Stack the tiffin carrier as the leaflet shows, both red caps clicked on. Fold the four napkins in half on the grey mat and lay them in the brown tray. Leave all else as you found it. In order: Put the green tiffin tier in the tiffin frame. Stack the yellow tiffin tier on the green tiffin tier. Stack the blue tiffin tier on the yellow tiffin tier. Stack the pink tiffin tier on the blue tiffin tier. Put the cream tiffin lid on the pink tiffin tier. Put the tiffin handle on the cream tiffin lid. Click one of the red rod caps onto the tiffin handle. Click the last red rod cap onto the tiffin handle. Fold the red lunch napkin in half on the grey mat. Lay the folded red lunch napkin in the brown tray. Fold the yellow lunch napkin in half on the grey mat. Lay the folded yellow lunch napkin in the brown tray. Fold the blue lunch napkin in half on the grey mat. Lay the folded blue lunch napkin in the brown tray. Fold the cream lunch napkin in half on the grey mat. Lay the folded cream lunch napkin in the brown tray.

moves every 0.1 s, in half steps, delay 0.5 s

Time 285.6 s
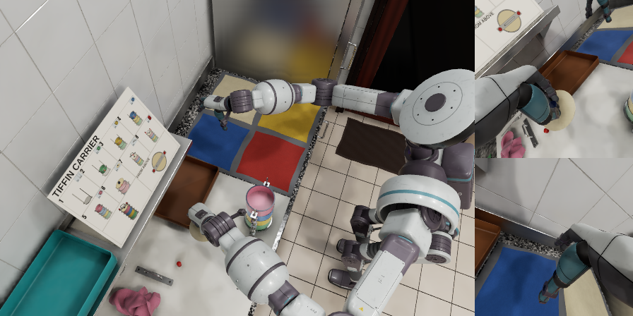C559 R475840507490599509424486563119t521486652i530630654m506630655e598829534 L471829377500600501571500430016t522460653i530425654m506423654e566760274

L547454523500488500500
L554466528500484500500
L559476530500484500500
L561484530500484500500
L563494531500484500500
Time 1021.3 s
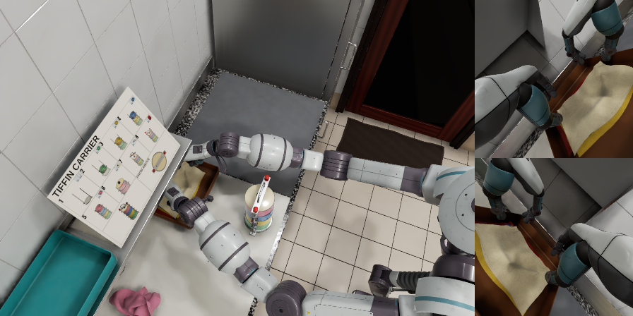C559 R447856458462591517407462496047t522524653i530592655m506592655e603835443 L429859417462591516559538429047t521476653i530408654m506408655e543829307

R569434474487500472500 L566432464489502473500
R565430479487500470500 L562430463487502470500
R558418487490500475500 L551420465488500474500e476446491
R549410494492500480500 L537410467490500480500
R535402504494500487500 L521404471
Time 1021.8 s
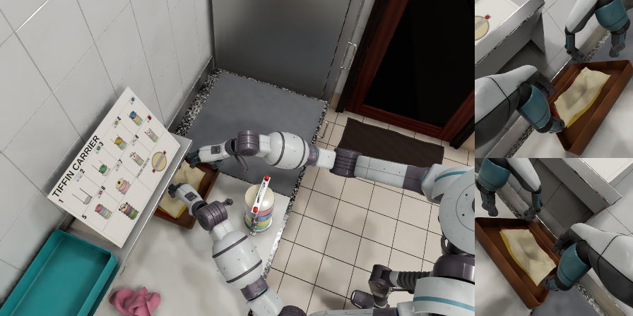C559 R469845450470595513405471497070t521513653i530603655m506603655e615844451 L450849406470594513563530428070t521487653i530397654m506397655e543834289

R524396511 L508400473498498493500
R519396517499502497500 L501398473499498497500
R519398519 L499398472
R525402524500504500500 L499402466500498500500
R532404529 L500406458501496498500
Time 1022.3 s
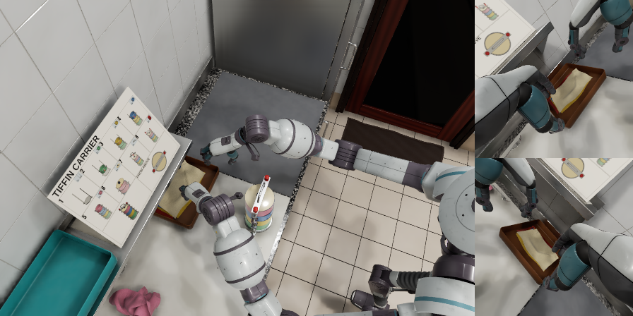C559 R485827445490599505401490499070t522513653i530603655m506603655e613835456 L465830397489599505567511426070t521487653i530397654m506397655e539824285

R540412536500504500500 L502412446500496500500e489454477
R545418541498506499500 L501418439500496500500e491454467
R543428541 L501428439500494500500
R538440535501504498500 L501440445
R530452528501504498500 L500454460498496499500
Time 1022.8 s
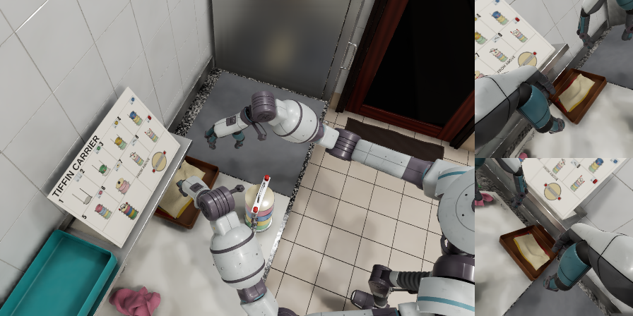C559 R491802449492600504400492501070t522513653i530603655m506603655e608821460 L466805390491600504568509427070t521487653i530397654m506397655e535812284

R520468520e509478516 L499468472
R509484510 L499484485
R502494505500500500500
L500502500
hold
